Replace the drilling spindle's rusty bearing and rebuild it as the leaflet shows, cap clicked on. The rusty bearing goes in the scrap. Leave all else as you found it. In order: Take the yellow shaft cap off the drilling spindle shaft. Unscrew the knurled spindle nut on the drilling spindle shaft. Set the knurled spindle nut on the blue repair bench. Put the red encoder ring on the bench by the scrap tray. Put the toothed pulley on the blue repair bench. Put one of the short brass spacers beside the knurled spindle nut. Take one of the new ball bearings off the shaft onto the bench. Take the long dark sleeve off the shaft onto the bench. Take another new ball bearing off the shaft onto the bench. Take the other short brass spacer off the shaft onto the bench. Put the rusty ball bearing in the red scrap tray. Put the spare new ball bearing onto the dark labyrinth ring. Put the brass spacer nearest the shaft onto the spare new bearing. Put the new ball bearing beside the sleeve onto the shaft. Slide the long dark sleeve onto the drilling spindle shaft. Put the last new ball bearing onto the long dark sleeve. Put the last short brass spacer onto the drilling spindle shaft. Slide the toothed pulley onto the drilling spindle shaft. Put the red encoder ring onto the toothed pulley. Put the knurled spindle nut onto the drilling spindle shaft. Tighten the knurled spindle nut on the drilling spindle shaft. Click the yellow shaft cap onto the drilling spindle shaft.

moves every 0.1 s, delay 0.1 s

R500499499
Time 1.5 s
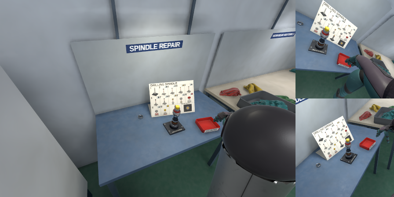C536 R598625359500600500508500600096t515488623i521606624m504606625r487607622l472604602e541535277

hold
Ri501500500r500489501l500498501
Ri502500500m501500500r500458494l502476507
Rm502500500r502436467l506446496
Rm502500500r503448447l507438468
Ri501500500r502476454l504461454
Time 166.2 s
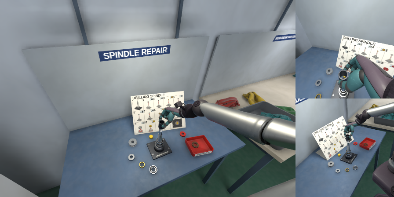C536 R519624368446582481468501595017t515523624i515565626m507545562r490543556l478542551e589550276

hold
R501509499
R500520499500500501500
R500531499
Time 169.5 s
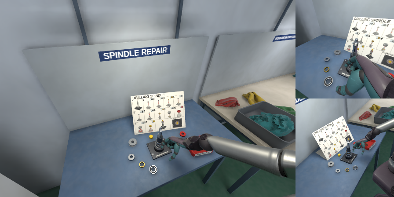C535 R526658343448582475456500590045t515505624i515588626m506544574r490541566l478540559e608568274

R465543483500496500500
R470540486500496500500
R478533490
R486525493
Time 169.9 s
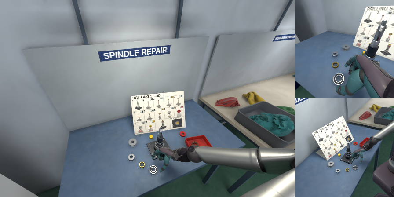C536 R512675335450581471450500586045t515505624i515588626m506544574r490540566l479539560e610579289

R493514496
R498506498
hold
hold
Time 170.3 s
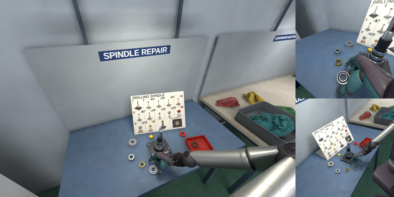C536 R508682333450582470449500586045t515505624i515588626m506544574r490540566l479539560e610585295

hold
R500503500t500504500i500496500
R500507499500499499500
R500510499t500504500i500496500
R500509499t500504500i500496500
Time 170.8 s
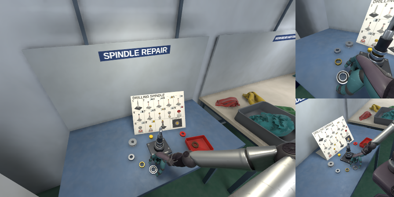C536 R508683333451582470449500586041t515508624i515585626m506544574r490540566l479539560e610586296

R500506499i500496500
Rt500503500i500495500
Rt500503500i500495500
Rt500504500i500495500
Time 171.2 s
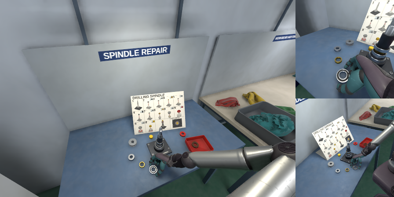C536 R508686333451582470448500585036t515511624i515580626m506544574r490540566l479539560e610588297

Ri500495500
Rt500504500i500495500
Rt500504500i500494500
Rt500504500i500494500
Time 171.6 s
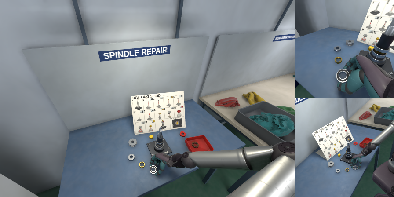C536 R508686333451582470448500585029t515515625i515575626m506544574r490540566l479539560e610588297

Rt500502499i500496499
Rt500509499i501490498m500500499r500500498l500501498
Rt501515497i502484496m500500497r500500497l501500497
R500498499t501518497i502483496
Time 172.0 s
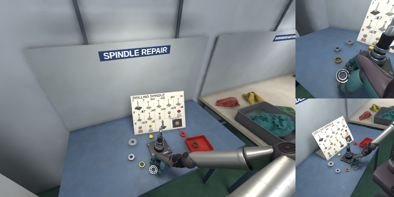C536 R508686333451582470448500585027t515516624i515573625m506544573r490540565l479539559e610588297

R500491500t501519497i502483496m500500497r500500497l501500497
R500481502500501500500m500500497r500500497
R501468506m500500497l500500498
R503457510500502500500m500500497r500500497l500500498
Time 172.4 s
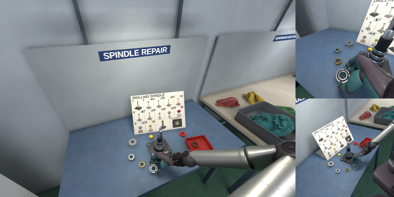C536 R508682334451582470449501586026t515517624i516573625m506544569r490540561l479539555e609585296

R505449514500503500500
R506445517500503500500t502518497m500500497r500501497l500501498
R506443518500503501500
R506443519500503501500
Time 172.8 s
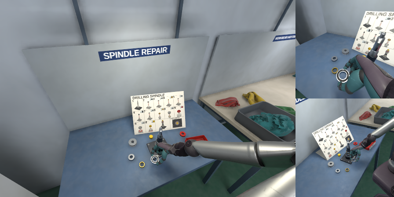C536 R510664339451582472452501587026t515517624i516573625m506544566r490540559l479540553e605570287

R506443519500504501500i501483496m500501498r499501498l500501498
R507444520500504500500
R507445522500504500500
R509448526500505501500m500500499r500502499l500501499
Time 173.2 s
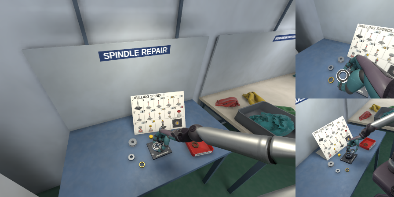C536 R512646346449582474455500589026t515517624i515573625m506545564r490541557l478541551e598558276

R510454532500506501500
R513462537500506501500
R513477539500506500500
R512491536500506500500
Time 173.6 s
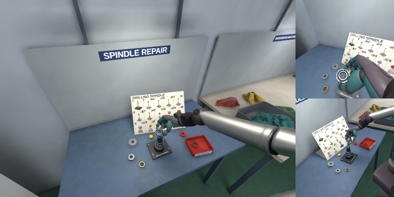C536 R517628359447582478462500593026t515517624i515572625m506545563r490543556l478542551e592552272

R509504526500505500500
R505511515
R502510505
hold
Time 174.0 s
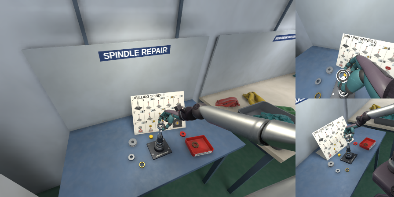C536 R519629368446582480467501594026t515517624i515572625m506545563r490543556l478542551e591553278

hold
hold
R501508499
R501517499501501500500
R500528499
